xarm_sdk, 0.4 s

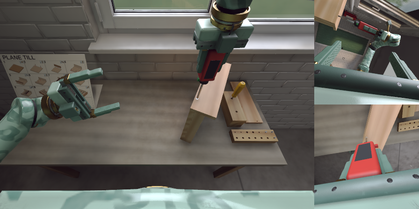R 424 -144 432, 1 -1 -100, 6 -100 1, 42. L 358 134 405, 25 -96 12, 14 16 98, 110. Base. Head 0 55. Camera 107 0 703, 57 0 -82, 0 -100 0
right.set_servo_cartesian([423.8, -144.0, 432.3, 179.5, -0.4, 3.4])
right.set_gripper_position(323)
left.set_servo_cartesian([358.3, 133.5, 405.1, 82.9, 10.2, 13.4])
left.set_gripper_position(850)
base.move(0.0, 0.0, 0.0)
head.move(0.0, 55.0)

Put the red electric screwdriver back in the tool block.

right.set_servo_cartesian([423.9, -145.9, 469.6, 179.5, -0.4, 3.4])
right.set_gripper_position(243)
left.set_servo_cartesian([359.6, 133.3, 404.7, 82.9, 10.3, 13.4])
base.move(0.0, -0.1, 0.0)
head.move(-0.1, 55.0)
